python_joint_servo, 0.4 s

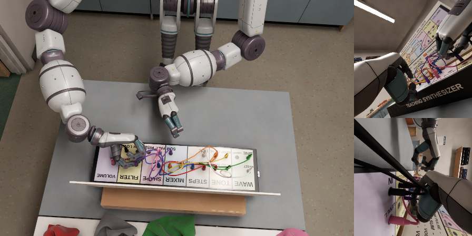R joints 51 45 -55 80 130 -48 -148, 744 -156 93, 68 51 -53, -52 84 14, 0, tips 24 45 133, 27 69 136, 9 54 93. L joints 26 11 -60 99 -72 -85 78, 624 -18 99, 72 39 -57, -54 -18 -82, 7, tips 24 -39 133, 26 -78 135, 9 -55 92. Torso joints 552. Base. Camera 1067 -18 1194, -43 0 -90, -6 100 3
right.servo_j([0.895, 0.790, -0.969, 1.395, 2.278, -0.843, -2.588])
right.gripper.move(0.000)
right.move_thumb(0.024, 0.045, 0.133)
right.move_index(0.027, 0.069, 0.136)
right.move_middle(0.009, 0.054, 0.093)
left.servo_j([0.462, 0.195, -1.040, 1.724, -1.265, -1.491, 1.369])
left.gripper.move(0.007)
left.move_thumb(0.024, -0.039, 0.133)
left.move_index(0.026, -0.078, 0.135)
left.move_middle(0.009, -0.055, 0.092)
torso.move(0.552)
base.move(0.000, 0.000, 0.000)

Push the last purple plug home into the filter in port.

right.servo_j([0.891, 0.785, -0.966, 1.385, 2.278, -0.847, -2.595])
right.move_thumb(0.027, 0.060, 0.125)
right.move_index(0.030, 0.054, 0.127)
right.move_middle(0.009, 0.053, 0.089)
left.servo_j([0.462, 0.195, -1.040, 1.723, -1.264, -1.491, 1.370])
left.gripper.move(0.006)
